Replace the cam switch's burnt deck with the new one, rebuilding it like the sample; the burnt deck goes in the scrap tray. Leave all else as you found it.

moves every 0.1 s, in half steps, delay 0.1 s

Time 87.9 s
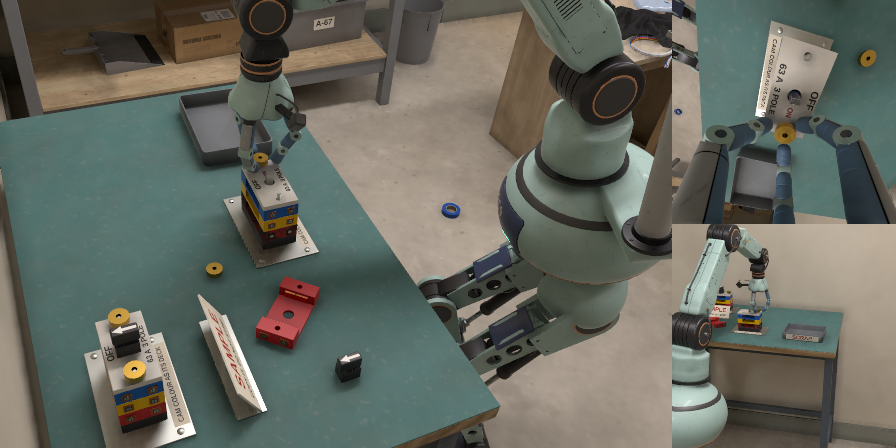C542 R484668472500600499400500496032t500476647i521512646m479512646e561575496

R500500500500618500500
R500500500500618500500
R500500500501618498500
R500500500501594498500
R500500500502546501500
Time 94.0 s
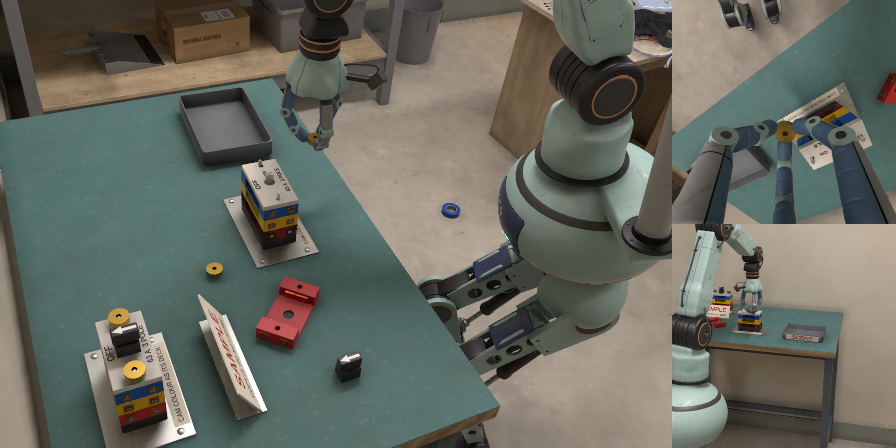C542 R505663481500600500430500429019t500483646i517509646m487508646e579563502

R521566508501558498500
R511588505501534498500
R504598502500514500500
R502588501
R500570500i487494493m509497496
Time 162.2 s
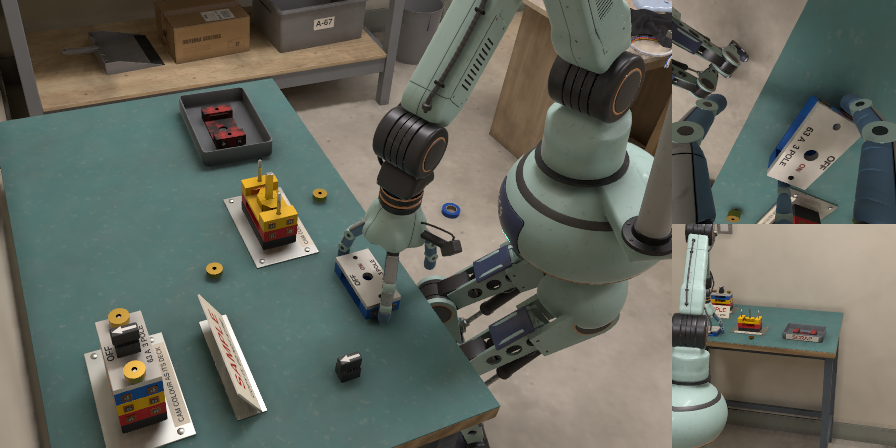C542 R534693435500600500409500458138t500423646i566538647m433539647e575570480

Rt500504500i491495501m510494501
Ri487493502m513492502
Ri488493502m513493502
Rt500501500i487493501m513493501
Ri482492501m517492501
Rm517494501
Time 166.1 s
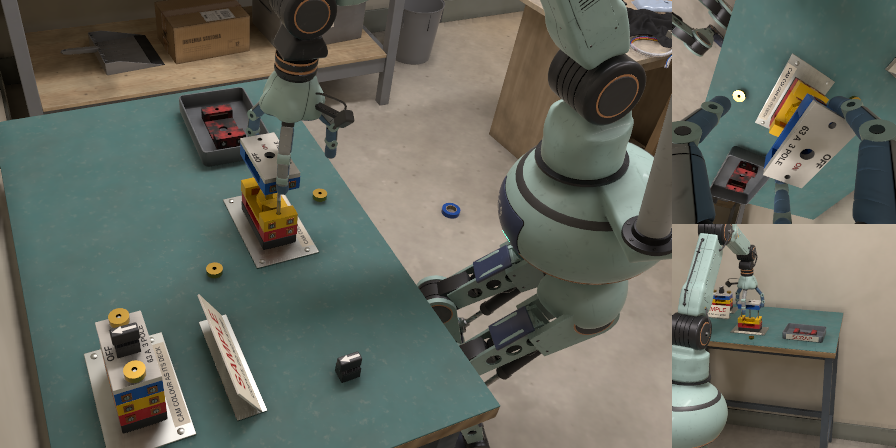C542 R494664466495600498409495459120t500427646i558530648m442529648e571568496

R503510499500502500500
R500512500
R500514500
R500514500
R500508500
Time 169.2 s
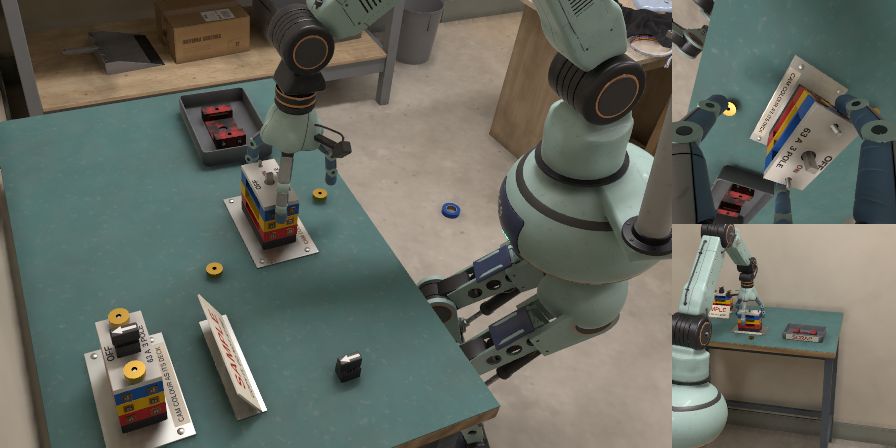C542 R494677465496600497409495459131t500425646i563535647m437535647e567571495

hold
R500498500i500501500
R500480500
R500460500
R500452500
R500456500
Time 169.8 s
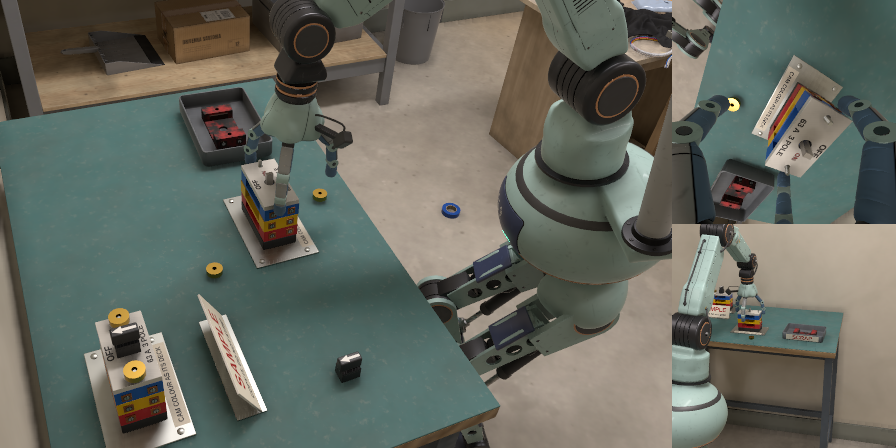C542 R494671465496600497409495459132t500426646i564537647m436537647e568570495

R500472500
hold
hold
hold
R498486499t500513500i490494500m510494500
R495472496500496500500
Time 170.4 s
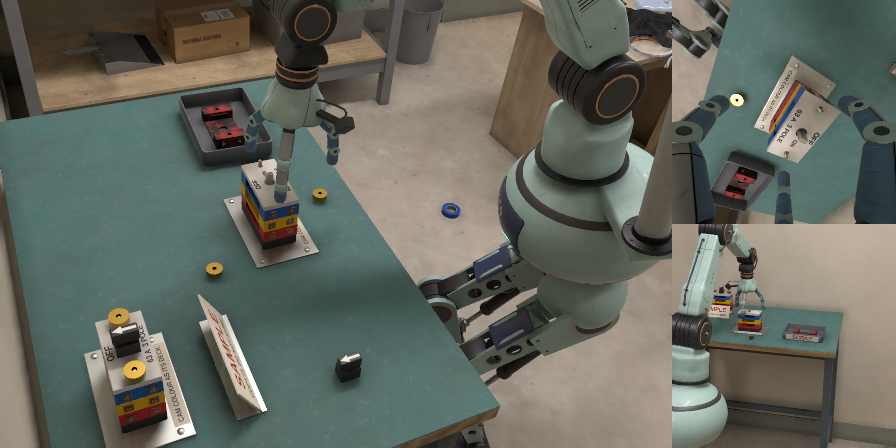C542 R494667466496600497409495459132t500426646i564537647m436537647e570568496

R487474485502480501500t500510500i490494500m510495500
R476486471503460499500t500505500i490494500m510495500
R461496452504436500500t500503500i490494500m510494500
R448500437504418500500t500504500i490494500m510494500
R441500429505408498500t500507500i490494500m510494500
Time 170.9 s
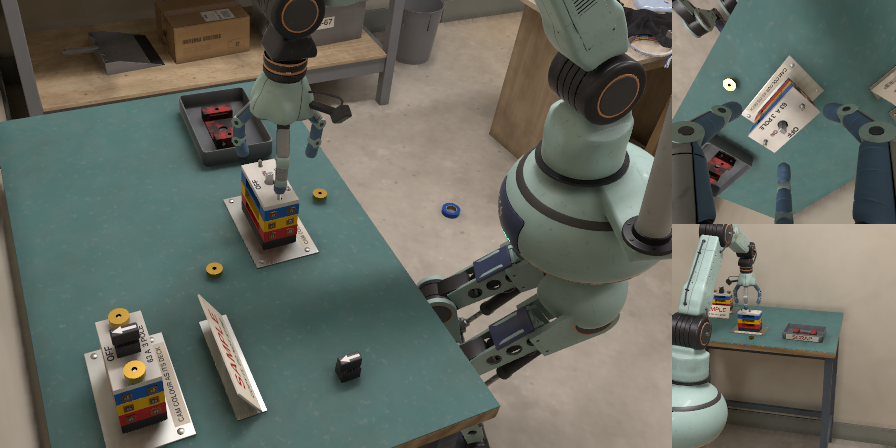C542 R489662460496600498424496435098t500440647i548528647m452528647e567571493

R440502427504404497500t500509500i490494500m510494500
R442506428503406499500t500509500i490494500m510494500
R444514433503410499500t500508500i489494500m511494500
R455540445500428500500t500511500i489494500m511494500
R469568463500450500500t500512500i489494500m511494500
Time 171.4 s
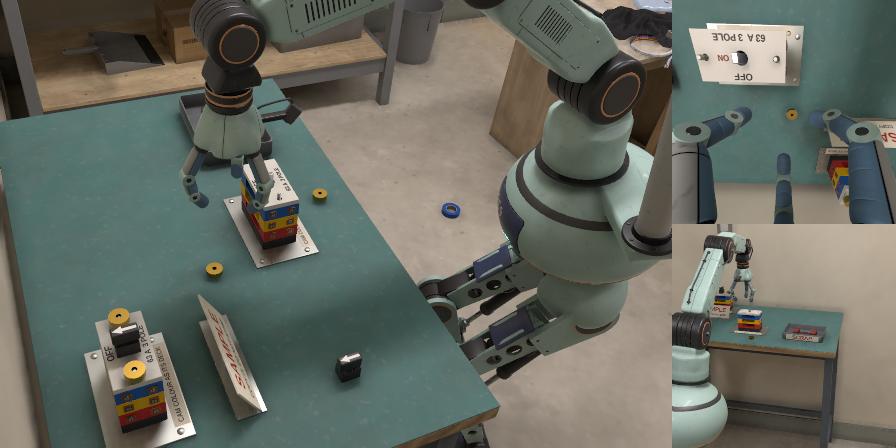C542 R474663441500600501501501400067t500452647i533519647m466519647e551592479

R483588481500472500500t500512500i495497500m505497500
R493596492t500512500i495497500m505497500
R498576499t500509500i499499500m501499500
R499552502499500502500t500507498i488493496m512493496
R500524500t500504500i499499500m502499500
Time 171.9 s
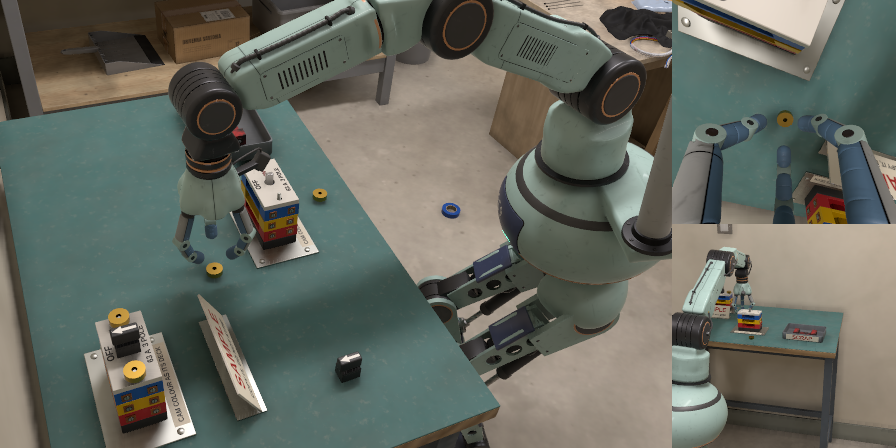C542 R469684435500600501525501403039t500471647i523513647m477513647e545605474

R502508501t500510496i488493494m513493494
Rt500501501i504503502m496502502
Ri505503502m495503502
hold
hold
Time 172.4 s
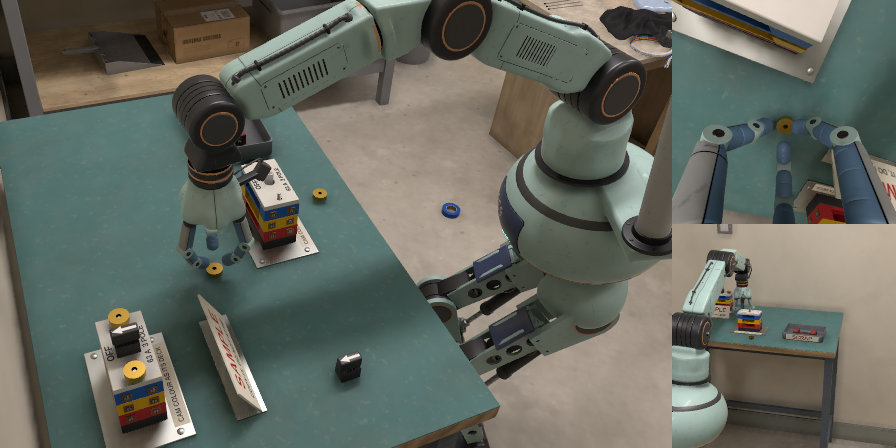C542 R469687435500600500525501403029t500476646i519511646m481511646e544605474

R498508495
R495518491
R496530494498500499500
R499532497
R500520500
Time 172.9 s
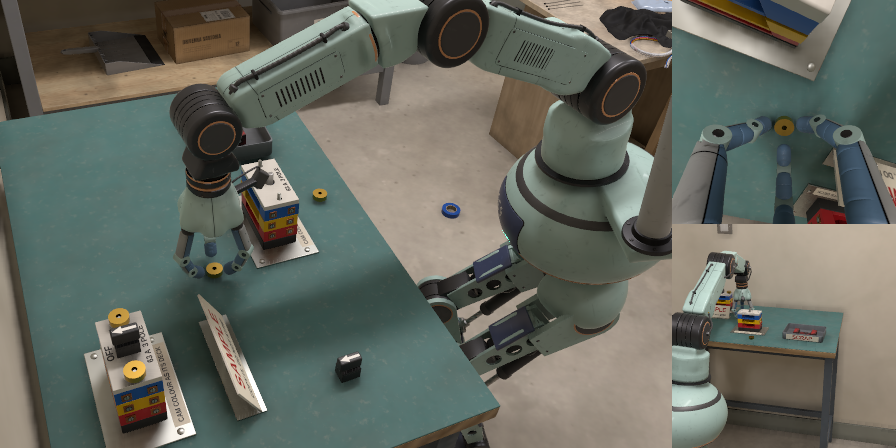C542 R469691434500600500525500403034t500475647i521512647m478512647e543608474

hold
hold
Rt500505500i495497500m505497500
hold
Rt500505500i495497500m505497500
Rt500505500i495497500m505497500
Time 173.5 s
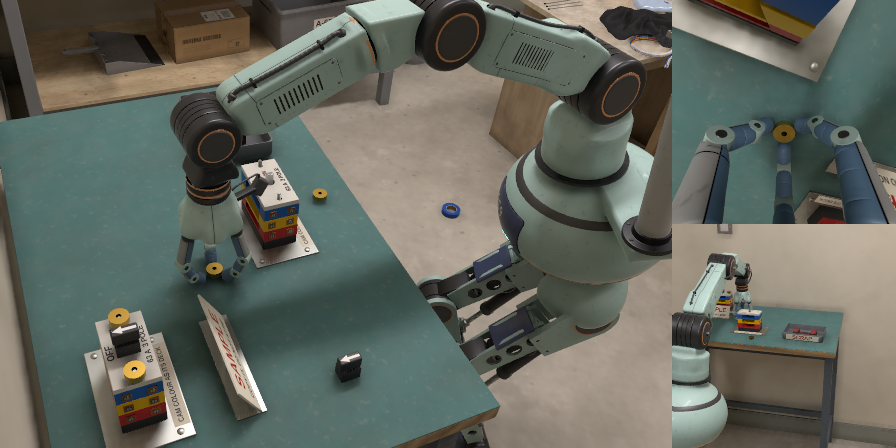C542 R469693434500600500525500403027t500479647i518511647m481511647e543609473

Rt500505500i495497500m505497500
Rt500500499i499499500m503499500
Rt500504498i495497497m505497497
Rt500508496i490494494m509495494
Rt500510496i487493493m511494494
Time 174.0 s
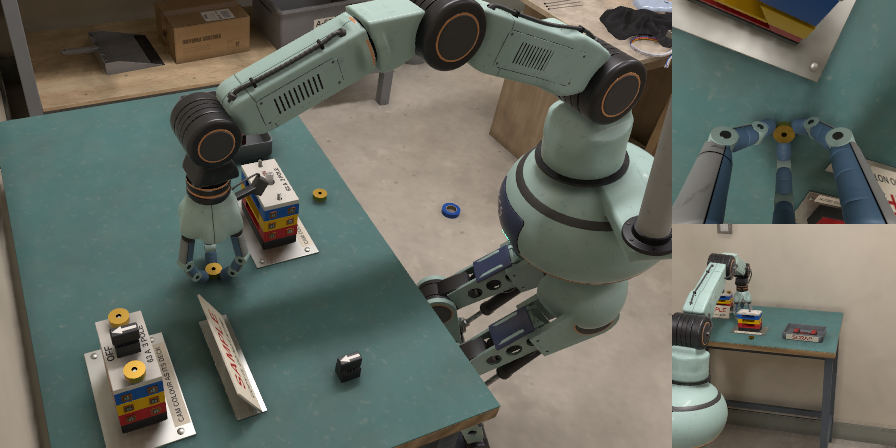C542 R469693434500600500525500403021t500481647i516509648m485508647e543609474

hold
hold
R500484500
R500466500
R500444500
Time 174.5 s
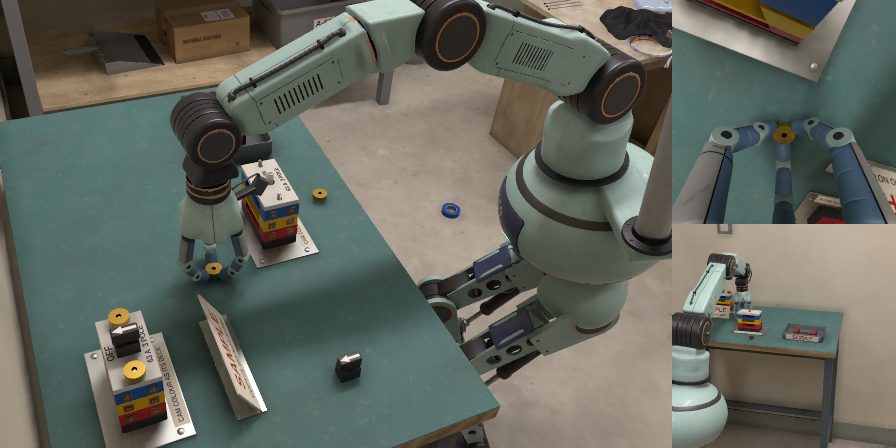C542 R469692434500600500525500403019t500482646i515509647m485508646e543608474

R500426500
R504406502500494500500
R510400507501484498500
R522416519501460498500
R536444531500436500500i489492494
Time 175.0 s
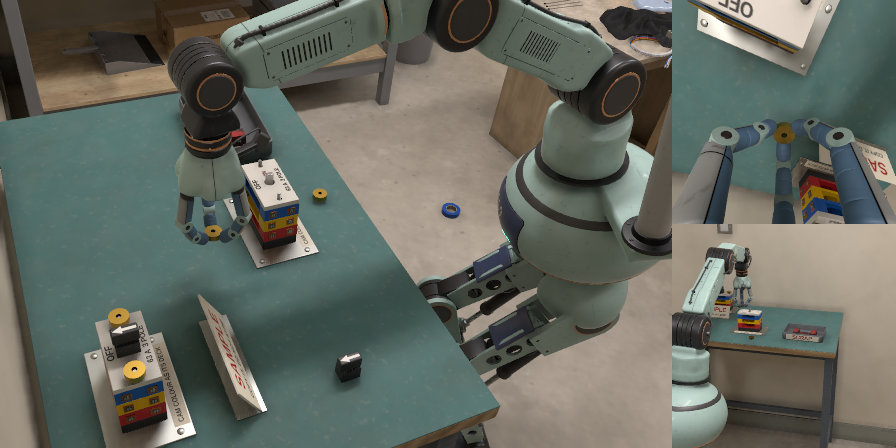C542 R470671435500600500530500405019t500482646i515509647m485508646e546601475

R547472540500416500500
R553490546500406500500
R557498547500400500500
R555498547500402500500
R551500542500412500500
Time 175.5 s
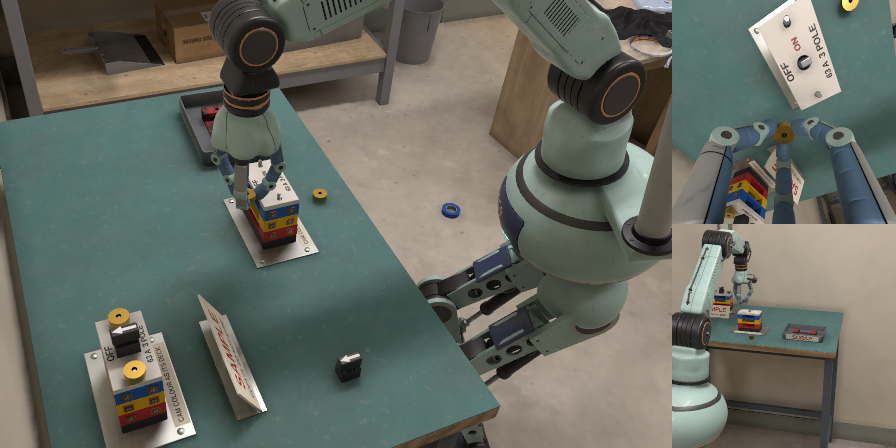C542 R484664447499600500592500461019t500482646i515509647m485508646e560579486

R542500533500426500500
R525506521500452500500
R513510511500476500500
R505508504m511496495
hold
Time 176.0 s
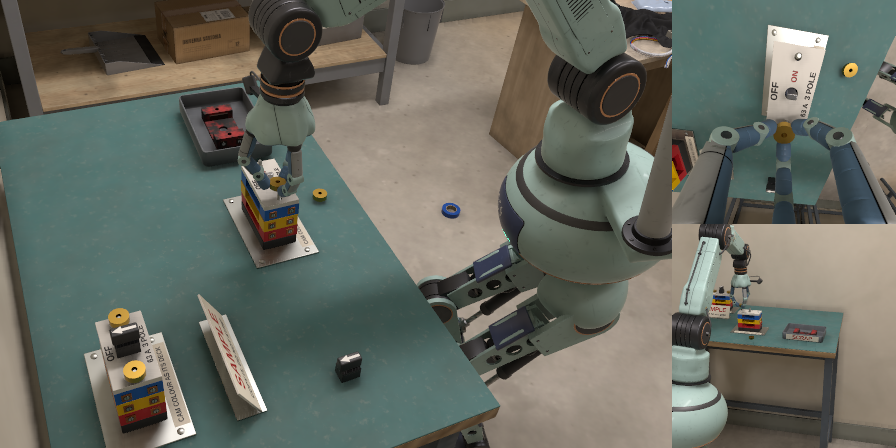C542 R492665453499600499600501507019t500482646i515509647m485508646e565573490

hold
hold
hold
R502506496501500498500
R504510495502500496500
R504508497
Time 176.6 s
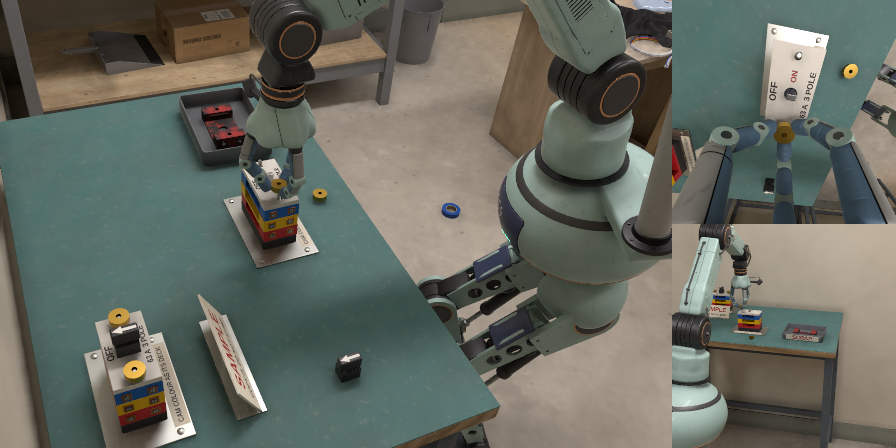C542 R492666453500600500600500507019t500482646i516509647m486508646e565574489

R501504498
R500504500
R500508500
R500512500
R500514500
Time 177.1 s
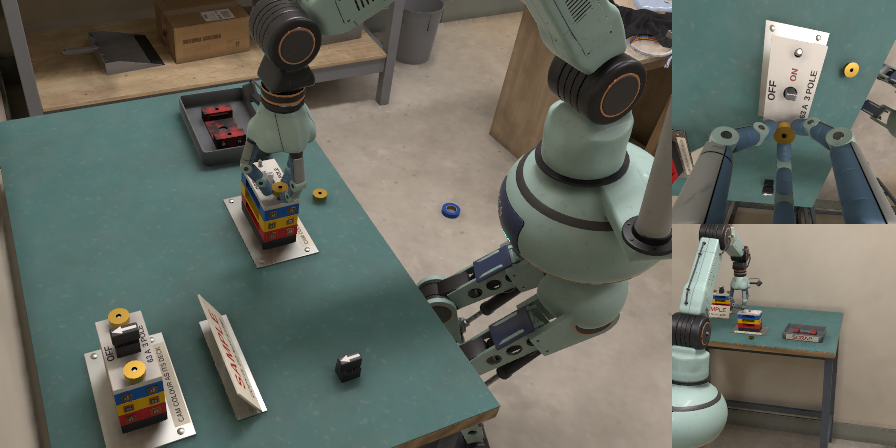C542 R492667452500600500600500507019t500482646i515509647m486508646e564574489

hold
hold
hold
hold
hold
R499504502
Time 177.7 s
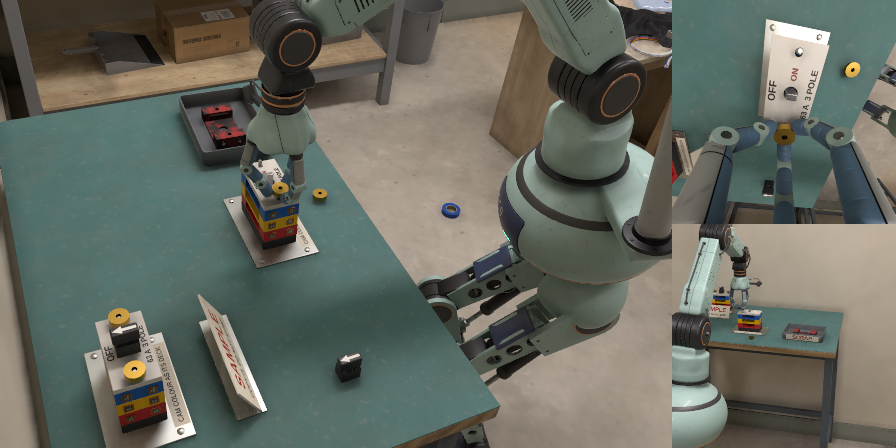C542 R492668452500600500600500507019t500483646i515509646m486508646e564575489

R499498502
R500494500
R500490500
R500490500
R500496500
